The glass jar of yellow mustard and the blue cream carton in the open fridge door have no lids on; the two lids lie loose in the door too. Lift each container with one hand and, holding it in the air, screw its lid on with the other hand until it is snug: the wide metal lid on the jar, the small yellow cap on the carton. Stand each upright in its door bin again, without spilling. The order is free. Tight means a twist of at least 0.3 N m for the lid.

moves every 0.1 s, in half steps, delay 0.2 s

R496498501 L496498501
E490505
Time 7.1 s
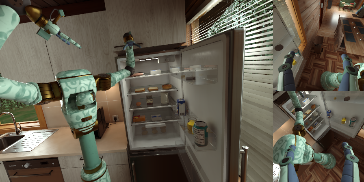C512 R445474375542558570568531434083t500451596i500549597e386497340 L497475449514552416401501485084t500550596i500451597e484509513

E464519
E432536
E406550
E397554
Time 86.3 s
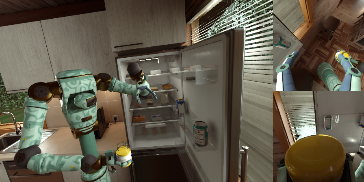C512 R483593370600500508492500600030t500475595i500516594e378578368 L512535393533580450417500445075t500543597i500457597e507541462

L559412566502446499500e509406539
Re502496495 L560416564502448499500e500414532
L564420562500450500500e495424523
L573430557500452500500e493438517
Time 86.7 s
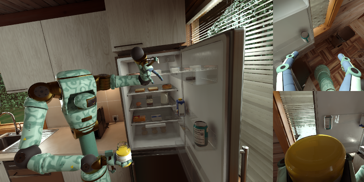C512 R483593370600500508492500600030t500475595i500516594e378578368 L526516407549580467445500417075t500543597i500457597e510520471

L584442551500456500500e496456499
L597456547500458500500e500472481
L605470540500462500500e501478472
L597480534502468499500
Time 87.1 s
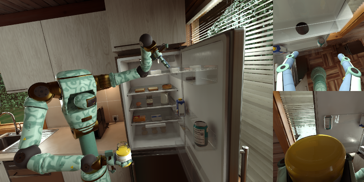C512 R483593370600500508492500600030t500475595i500516594e378578368 L545504419557581485476499403075t500543597i500457597e509510471

L575484527502476499500
L544488516500484500500
L515494507
hold
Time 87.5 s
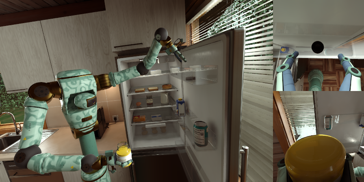C512 R483593370600500508492500600030t500475595i500516594e378578368 L563501425558581497495500400075t500543597i500457597e509506466

hold
hold
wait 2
L493498498
hold
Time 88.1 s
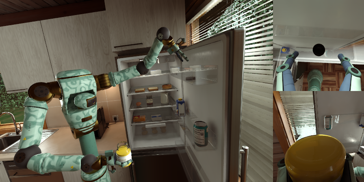C512 R483593370600500508492500600030t500475595i500516594e378578368 L563501425558581497495500400075t500543597i500457597e509506465

hold
hold
L508512499500500506500t500497501i500505501
Rt500525492i500464476 L525528498501500515500t500485501i500522501
L528544496502500523500t500495501i500507501
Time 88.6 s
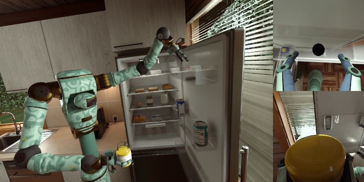C512 R483593370600500508492500600030t500475595i500516594e378578368 L564501425558582497495500400074t500543597i500458597e509506464

L522554497502500529500t500484499i500524498
L512556498501500527500t500506498i500490498
L500552500500500525500
L494544502501500521500t500510499
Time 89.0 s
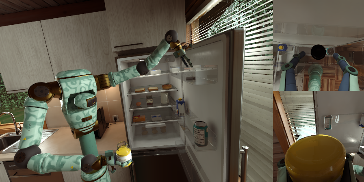C512 R483593370600500508492500600030t500475595i500516594e378578368 L570512424542591498495500400043t500529598i500476598e509506457

L494536502502500516500t500504500i500493499
L496528501500500513500
L496520499
L494510500499500503500
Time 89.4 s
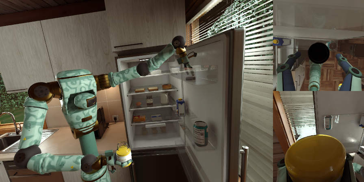C512 R483593370600500508492500600030t500475595i500516594e378578368 L570521424528596499496500400067t500539596i500461597e509508454

L492502503501500502500
hold
hold
hold
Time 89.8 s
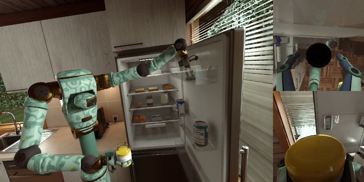C512 R483593370600500508492500600030t500475595i500516594e378578368 L570524424525597499496500400068t500539597i500461597e509508454

hold
hold
L492496503
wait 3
L494504500t500494500i500505500
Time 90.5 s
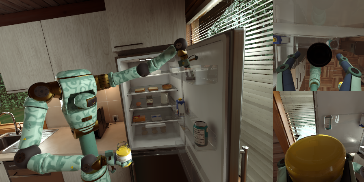C512 R483593370600500508492500600030t500475595i500516594e378578368 L570523424526597499496500400068t500539597i500461597e509508454

L494508500
hold
Li500505500
Li500505500
Lt500499500i500505500
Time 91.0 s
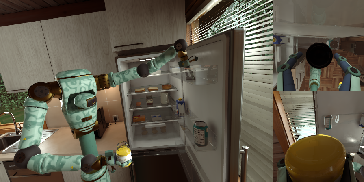C512 R483593370600500508492500600030t500475595i500516594e378578368 L570525424526597499496500400058t500534597i500466597e509509454

Lt500498500i500505500
Lt500497500i500505500
Lt500497500i500505500
Lt500497500i500505500
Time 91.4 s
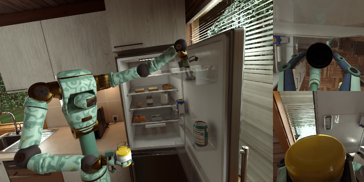C512 R483593370600500508492500600030t500475595i500516594e378578368 L570525424526597499496500400050t500532597i500471597e509509454

Lt500494500i500510499
Lt500479496i500529490
Lt500467489i500542476
Ri500464477 Lt500465486i500543472
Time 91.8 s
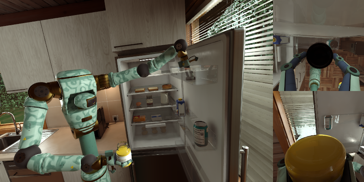C512 R483593370600500508492500600030t500475595i500516594e378578368 L570525424526597499496500400045t500530597i500475597e509509454

L492496501499500498500t500463484i500544470
L492482501499500492500t500464485i500545470
L492462501499500485500t500465485
L492442503499500479500
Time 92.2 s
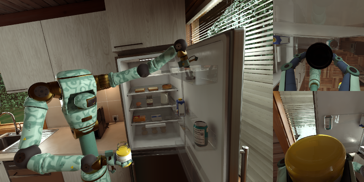C512 R483593370600500508492500600030t500475595i500516594e378578368 L570523424528596499496500400043t500528596i500475596e509509455

L492428503500500475500
L490422501499500473500
L485426499498502477500e491472505
L454452501502512489500
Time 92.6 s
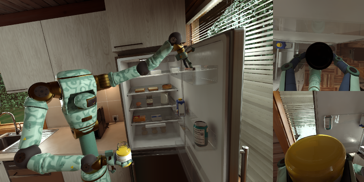C512 R483593370600500508492500600030t500475595i500516594e378578368 L570509424544590498495500400043t500528596i500475596e509505458

L419480505507524502500
L396496505507530508500e500512555
L387502499508530510500e494496555
L387514487508530510500e492494545
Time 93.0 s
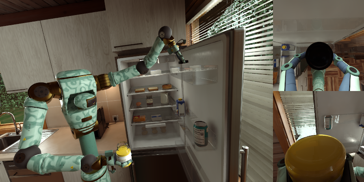C512 R483593370600500508492500600030t500475595i500516594e378578368 L556503424546589494481503402043t500528596i500475596e508505467

L389528469508530510500e495498527
L396544452507530508500e496498514
L404554443507532508500e498494501
L409558441505532509500e503500484
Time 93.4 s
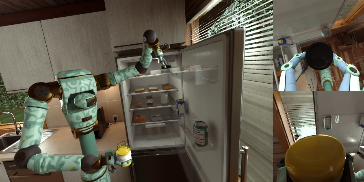C512 R483593370600500508492500600030t500475595i500516594e378578368 L533509418538592490459507409043t500528596i500475596e507504474

L412558442503530508500e507508472
L411558440503530508500e508510463
L411558438503532508500e508510451
L411558440502532506500e507510447
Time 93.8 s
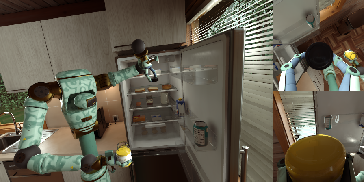C512 R483593370600500508492500600030t500475595i500516594e378578368 L514522405529594485439507421043t500528596i500475596e508505470

L412558442502532506500e505510441
L411558440502532506500e502512434
L411560438499532504500
L409562439499532504500
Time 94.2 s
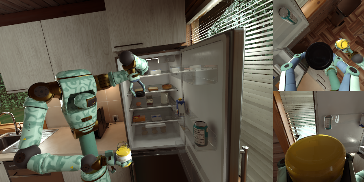C512 R483593370600500508492500600030t500475595i500516594e378578368 L495535392521596481421505438043t500528596i500475596e509507457

L412566442499532504500
L431574454499532504500
L453582470498532505500
L476590487497532503500
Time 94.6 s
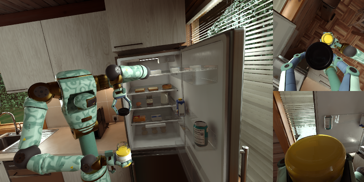C512 R483593369600500508492500600030t500475595i500516594e378578368 L478550379513597477409502459043t500528596i500475596e507514441

L493588498497530503500
L501554504498518501500
L499518504498506501500
hold
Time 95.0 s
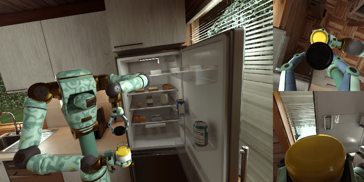C512 R483593369600500508492500600030t500475595i500516594e378578368 L475567377506596474402500478043t500528596i500475596e507524441

hold
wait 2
L501498502
L503498503
hold
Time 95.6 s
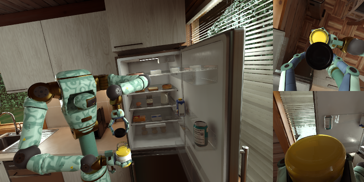C512 R483593369600500508492500600030t500475595i500516594e378578368 L475567377505596473402499478043t500528596i500475596e508524441

hold
L499504490492500496500
L500512477485500495500
L502516470480500492500
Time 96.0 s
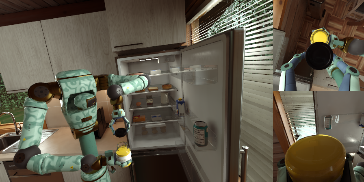C512 R483593369600500508492500600030t500475595i500516594e378578368 L476567377505596472402499478043t500528596i500475596e508524441

Ri500464478 L501518468478500493500
L499520479485500495500
L499518492
L498510501
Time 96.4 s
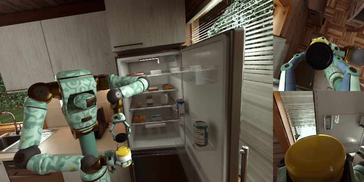C512 R483593369600500508492500600030t500475595i500516595e378578368 L476571370510591459402501478043t500528596i500475596e507528440

hold
hold
hold
L498500501
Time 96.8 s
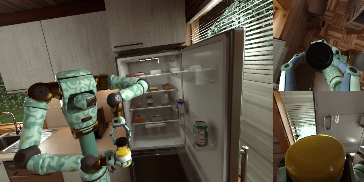C512 R483593369600500508492500600030t500475595i500516595e378578368 L476573370511590459402501478043t500528596i500475596e507529440

L500502500
L499504503
L499506503
L497508503
L496510501
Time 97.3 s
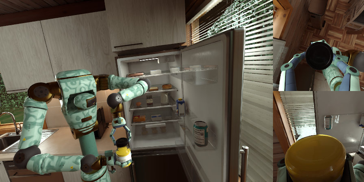C512 R483593369600500508492500600030t500475595i500516595e378578368 L477574370511590459402502478043t500528596i500475596e507530440

L496510501
L497510503
hold
hold
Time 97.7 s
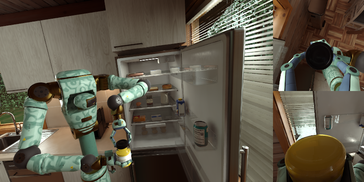C512 R483593369600500508492500600030t500475595i500516595e378578368 L477577369511590459402501478043t500528596i500475596e506531440

L499500503
hold
L498500501499506498500
L501500502499544498500
L503500501497584499500
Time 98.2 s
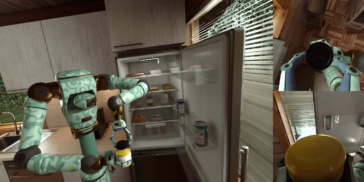C512 R483593369600500508492500600030t500475595i500516595e378578368 L476577370510590458402501479043t500528596i500475596e506531440

L504500501497602499500e507486521
L504500501497606499500
L504500499496606499500
L501500496496606499500
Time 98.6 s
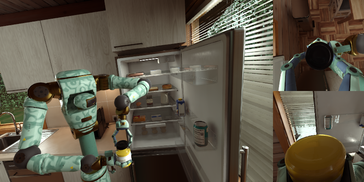C512 R483593370600500508492500600030t500475594i500516595e378578368 L477577369485590459407502537043t500528596i500475596e508529445

L499500496497608499500
L497498497497608499500
L497498497496608499500
L494500496496608499500e471502434
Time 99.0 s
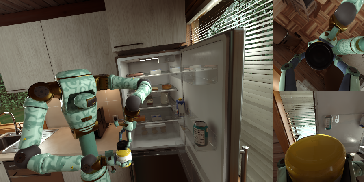C512 R483593369600500508492500600030t500475594i500516595e378578368 L477577369460589479460503592043t500528596i500475596e506531438

L494500496496606499500
L495500498497606499500
L493500498497606499500
L491498499496606499500e458488441
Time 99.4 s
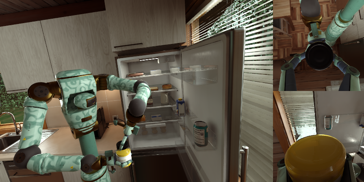C512 R483593369600500508492500600030t500475594i500516595e378578368 L477577368456589512537506593043t500528596i500475596e499531424

L492498501496606499500e461484448
L492500503496606499500e464490458
L494500502496606499500e470492468
L493500505497606499500
